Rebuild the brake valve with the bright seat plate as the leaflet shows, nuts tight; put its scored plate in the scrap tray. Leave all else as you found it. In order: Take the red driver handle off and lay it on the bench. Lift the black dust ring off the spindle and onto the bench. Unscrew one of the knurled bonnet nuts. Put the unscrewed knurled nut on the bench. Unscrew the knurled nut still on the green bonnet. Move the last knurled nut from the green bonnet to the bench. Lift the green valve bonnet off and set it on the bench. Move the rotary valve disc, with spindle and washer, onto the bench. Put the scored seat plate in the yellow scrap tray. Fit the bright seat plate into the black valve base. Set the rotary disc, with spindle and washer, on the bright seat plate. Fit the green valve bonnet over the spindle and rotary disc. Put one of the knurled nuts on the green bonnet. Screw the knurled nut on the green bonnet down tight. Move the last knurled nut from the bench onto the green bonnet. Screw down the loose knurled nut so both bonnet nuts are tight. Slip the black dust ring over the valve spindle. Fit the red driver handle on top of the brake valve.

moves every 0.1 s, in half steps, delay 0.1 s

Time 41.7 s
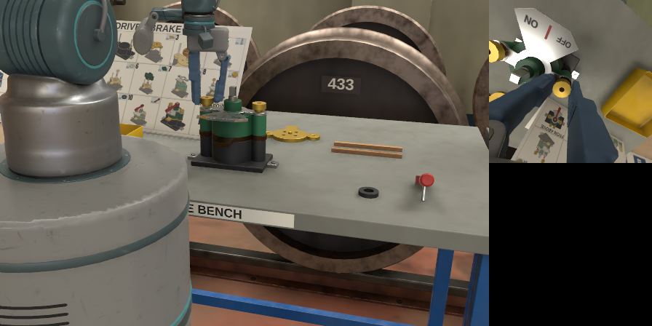C519 R476564538499600500400499495028e455428479

R506498489498374498500
R508498490499374497500
R510498492499376497500
R511498495500376497500
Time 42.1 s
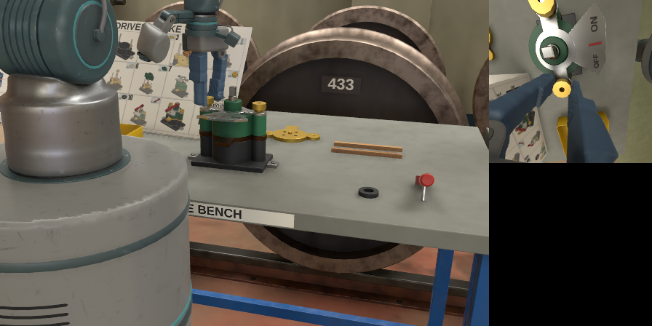C519 R478564535499600499440499420028e455428478

R512498497501376497500
R513498500501374497500
R512498503502376498500
R509498505502380498500
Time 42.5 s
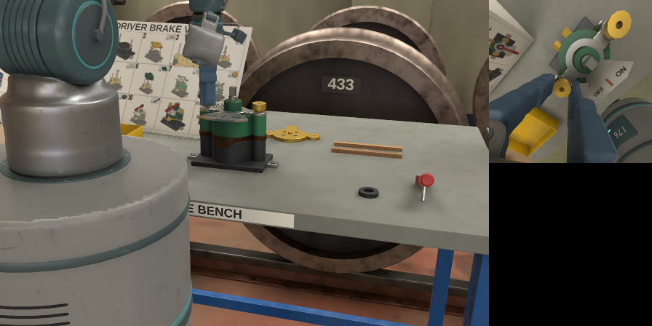C519 R480564535499600499512499401028e457428478

R508498507503398499500
R503498507503420499510
R500498503503456500506
R499498501501484499500
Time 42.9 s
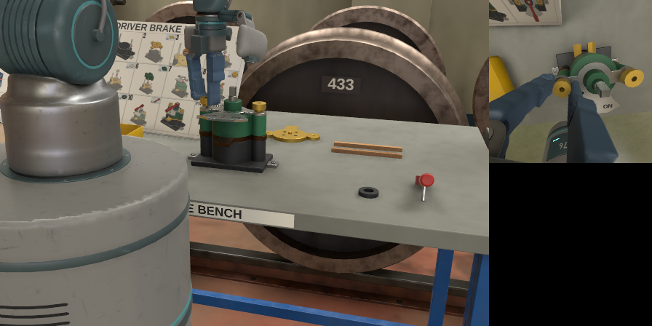C519 R482564536500600499578499438028e457429478

R497498500
R497498500502506499500
R496496495503528500500
R495496491503556500500
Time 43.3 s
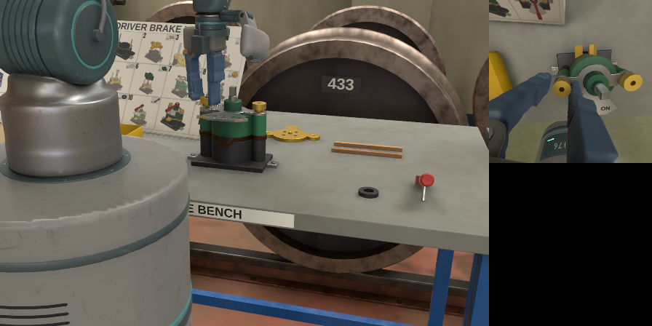C519 R482564536501600499578499438034e457429478

R491496487501588502500
R485496486500612500500
R481496492500624500500
R478496496500624500500
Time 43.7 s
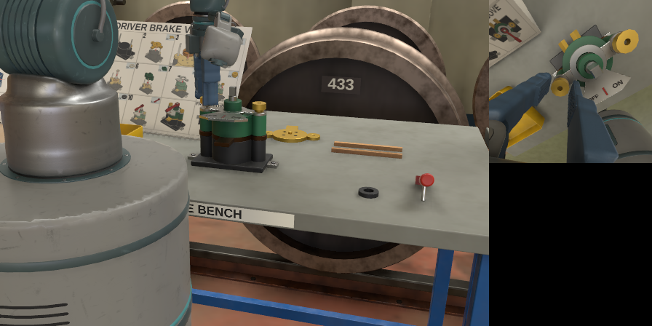C519 R481564534500600500525500403034e457428477

R480498501500624502500
R480498504500624502500
R482498510501626502500
R484498512500626500500
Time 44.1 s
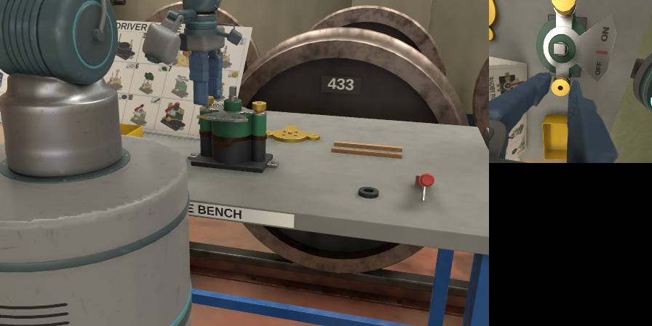C519 R477564535500600499442499419034e455427477

R489498515500624500500
R493498517502624501500
R497498518502624501500
R499498516502624500500
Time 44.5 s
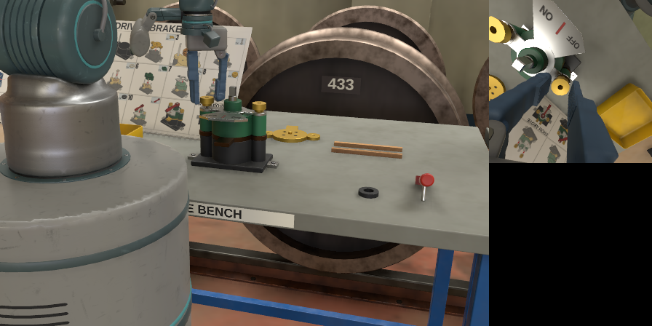C519 R475564538500600500400500493034e454428479

R505496516502624500500
R508496514502624499500
R513498511501624502500
R515498508501624502500
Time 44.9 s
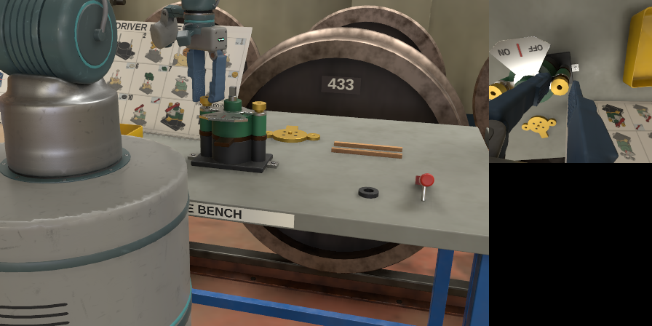C519 R476564542500600500431500572034e455429481

R516498505500626500500
R517498501501624498500
R517498496500624498500
R518496492502624500500
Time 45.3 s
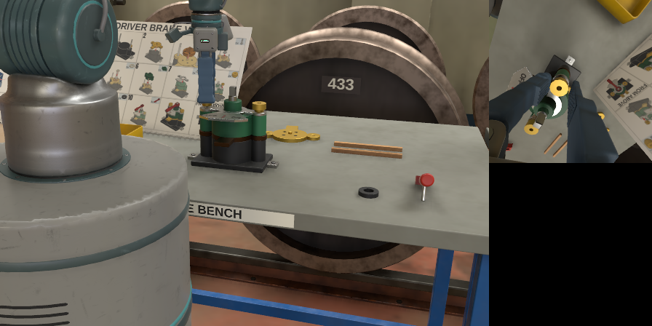C519 R480564543500600500511500599034e457430482

R516496488500624500500
R514498487500624500500
R508498484499624498500
R502498481500622500500
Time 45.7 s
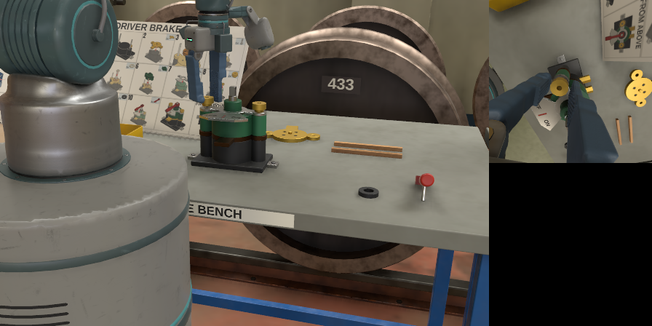C519 R483564541500600500584500555034e458430481

R497498483500602500500
R493500486501578498482
R495500494498544498500
hold
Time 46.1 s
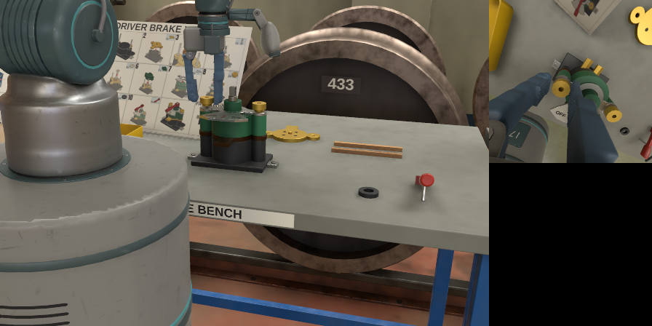C519 R483564538501600500600499492031e458429479

R498498498
R498498498
hold
hold
R498498500500472502500
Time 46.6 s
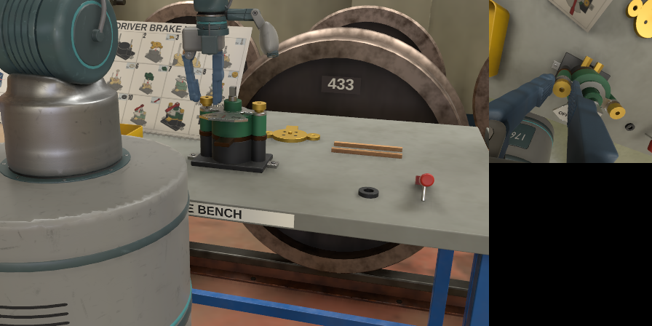C519 R483564538501600500599499489028e458429479

R496498504500442502500
R496498508500410502500
R493498510500392500500
R491498510500380500500
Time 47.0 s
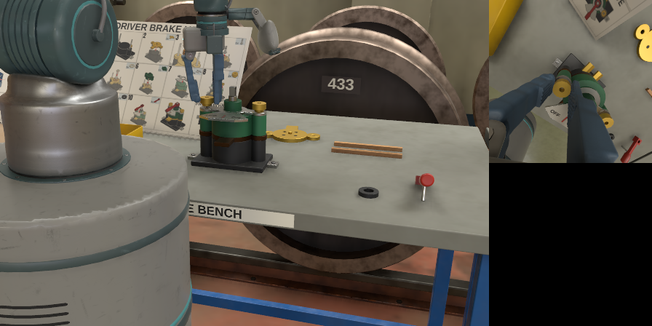C519 R483564539501600500597499525028e458430480

R489498508500376500500
R487498507500376500500
R485498504500376500500
R485498501498376501500
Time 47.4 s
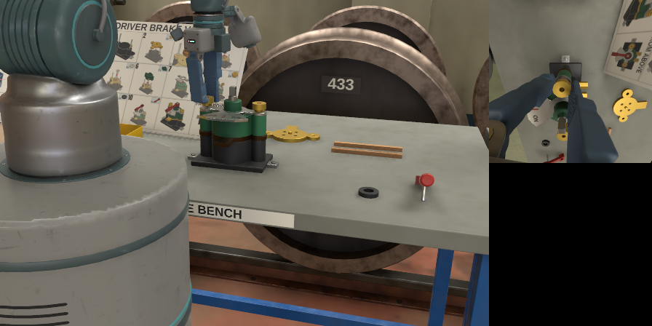C519 R481564541501600500554499584028e457430481

R485498498498376501500
R486498495500376502500
R487498494500376502500
R489498491498376499500
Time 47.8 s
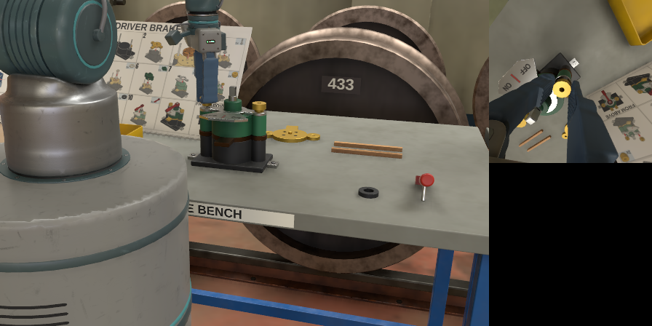C519 R478564541500600501461499592028e456429481

R491498489498376499500
R494498487499376499500
R497498486499376498500
R500498487499376498500
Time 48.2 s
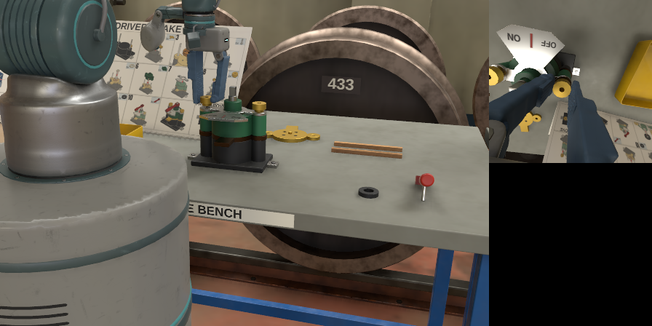C519 R476564539499600501404499529028e455429479

R503498488500376498500
R506498487500376498500
R506498489500376500500
R510496492498376499500
